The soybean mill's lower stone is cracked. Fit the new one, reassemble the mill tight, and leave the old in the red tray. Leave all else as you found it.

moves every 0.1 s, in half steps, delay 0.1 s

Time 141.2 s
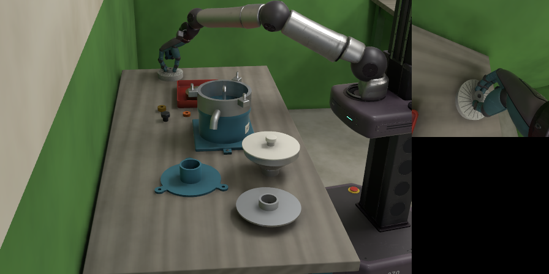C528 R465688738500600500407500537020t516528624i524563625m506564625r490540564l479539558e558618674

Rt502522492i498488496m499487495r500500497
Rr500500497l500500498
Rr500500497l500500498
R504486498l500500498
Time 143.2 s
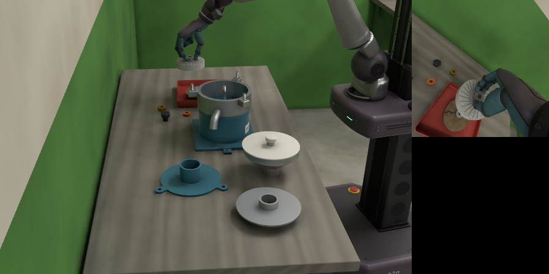C528 R488655680500600500400500491018t516529624i524561625m505563625r490543556l478542551e592581647

R548456376500466500500
R548458376500468500500
R548460376500470498500
R548462374500470498500t502532487
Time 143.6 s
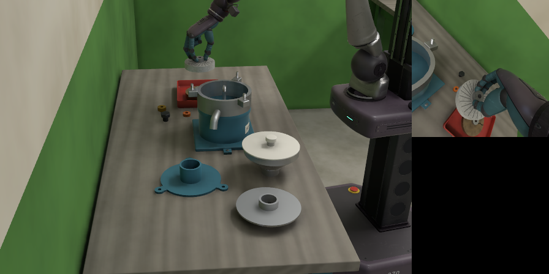C528 R497648659499600500404499471018t516529624i524561625m505563625r490543556l478542551e605575645

R548464374500472500500
R548466374498472500500
R550470374498474500500
R547478380500476500500
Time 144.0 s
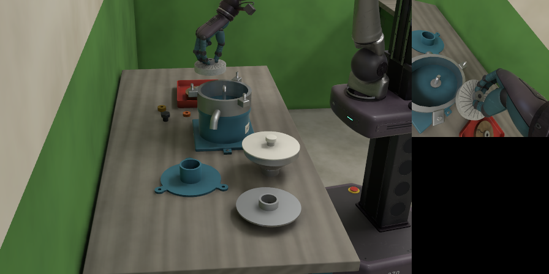C528 R506642637500600500411500455018t515529624i524561625m505563625r490543556l478542551e615572645

R543488390500480500500e528496491
R534504414500486500500
R522518447
R513522475498496500500
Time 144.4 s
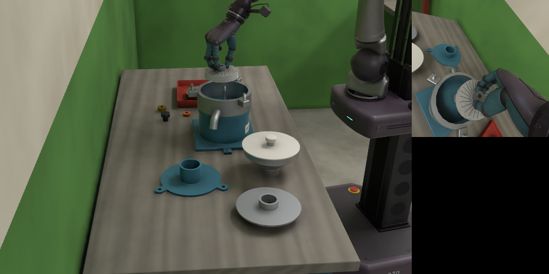C528 R513640617500600501417500444018t515529624i524561625m505563625r490543556l478542551e620571645

R506514492
hold
hold
hold
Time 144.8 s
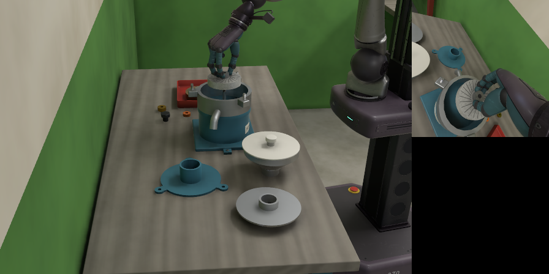C528 R515644614500600500418500442018t515529624i524561625m505563625r490543556l478542551e621571644

hold
hold
R500498504
hold
hold
R502496504
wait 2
R502496502
R504498500502500500500
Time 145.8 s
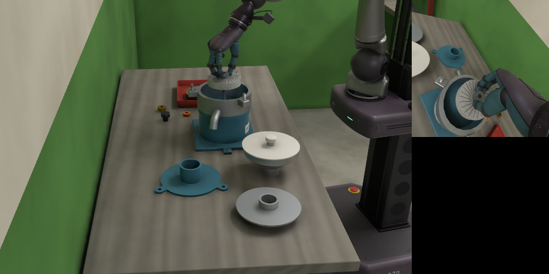C528 R515644614500600500418500442018t515529624i524561625m505563625r490543556l478542551e620571644

R504502498
R504506500
R502508500500500502500
R502510502
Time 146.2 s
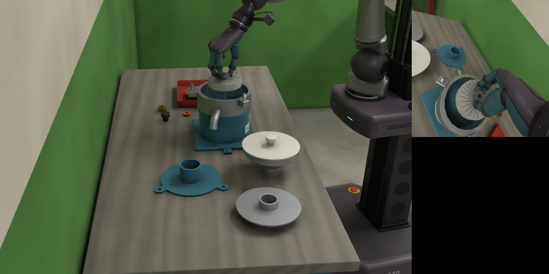C528 R515645614500600501418500442018t515529624i524561625m505563625r490543556l478542551e621571644

R502510502
R502512502
R502510502
R500510502
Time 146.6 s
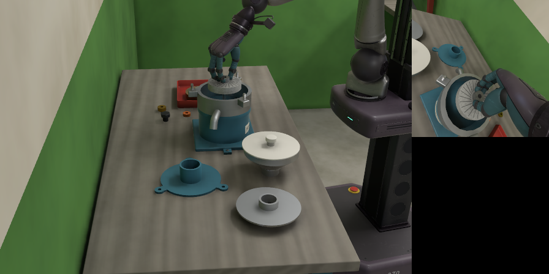C528 R515648614499600501418500442018t515529624i524561625m505563625r490543556l478542551e620571644

R502510502
R502512502
R502512502
R502510502
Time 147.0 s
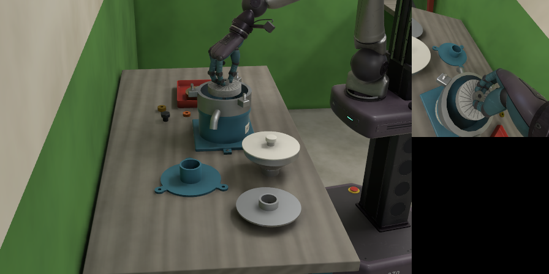C528 R515650614499600501418500442018t515529624i524561625m505563625r490543556l478542551e620571644

R500510504
R500512502
R502510502
R502510502
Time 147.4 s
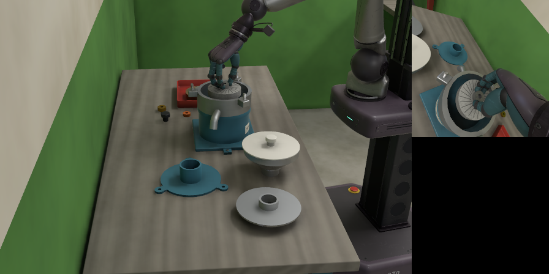C528 R515653614499600501418500442018t515529624i524561625m505563625r490543556l478542551e619571643

R502510502
R502512502
R502512502
R502510502
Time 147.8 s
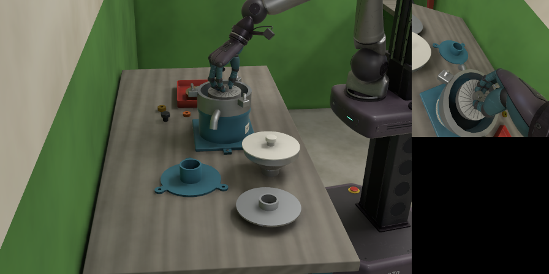C528 R515655614499600501418500442018t515529624i524561625m505563625r490543556l478542551e618571643

R502510502
R502510502
R502512502
R500512504
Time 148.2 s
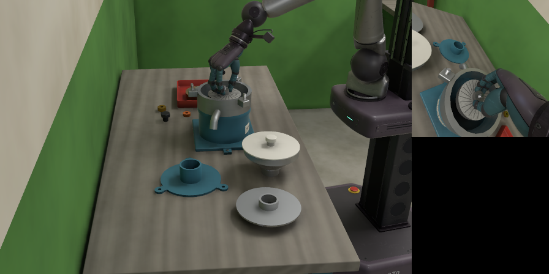C528 R515657614499600501418500442018t515529624i524561625m505563625r490543556l478542551e617572642

R500510504
R502506502
hold
R502498502
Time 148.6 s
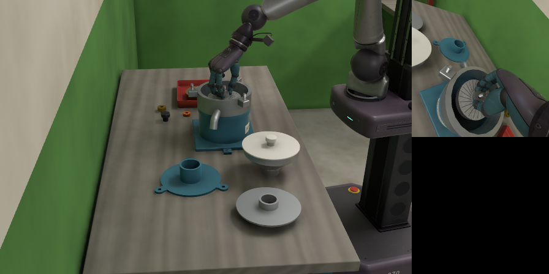C528 R515660614499600501418500443018t515529624i524561625m505563625r490543556l478542551e616572642

hold
Ri496484494m500482491
hold
R502500502t501517495i498492497m500491496
R502498502t500501500i501499500m499500500
Rt500498500i501502500m500502500
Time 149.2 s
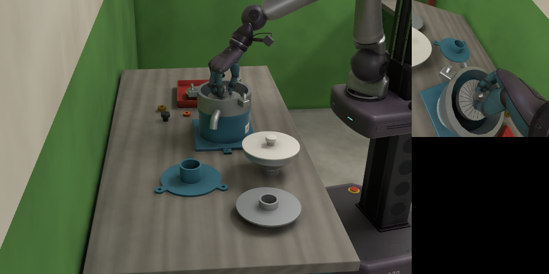C528 R515660614499600501418499442019t515528624i523561625m505563625r490543556l478542551e616572642

R502496502t500496500i501503500m500504500
R502486502t500491500i501511500m501510500r500499502l500499501
R500466502t500485500i500519500m501517500r500496503l500500503
R500448504t500489500i500514500m501512500r500499505l500499504
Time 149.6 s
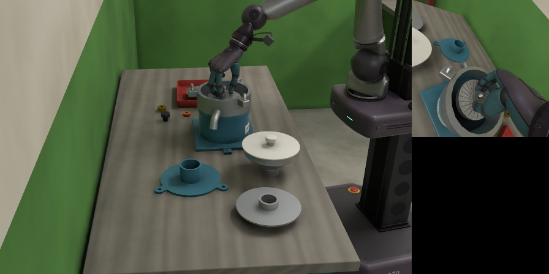C528 R515659614499600501418500442030t515523624i524567625m505569626r490543556l478542551e617572642

R498436506t500495500i499506500m501505500r500499503
R487436521500496500500r500500502l501498504
R468444544500494500500r500501504
R445466569500492498500r500501504l501499503
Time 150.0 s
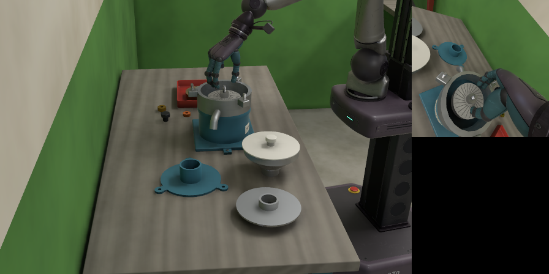C528 R514649614499600501419499442053t515513624i524580625m506581626r490541561l478540556e619571644

R430492587500490498500e428522491
R424518596500486500500r500500502l500500501e410530494
R424540598498484500500r500499501l500500501
R430558591498484500500r500499501
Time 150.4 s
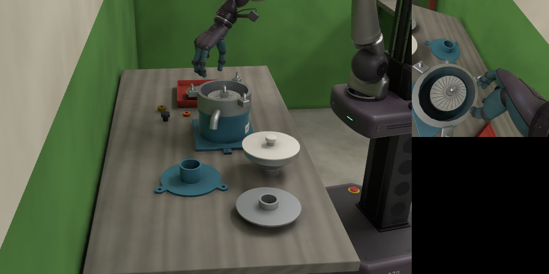C528 R503646627500600501422500437052t515513624i524580625m507581626r490541565l479539559e608574643

R436576585498484500500
R443590573500486500500
R453604562500486500500
R464612548500486500500
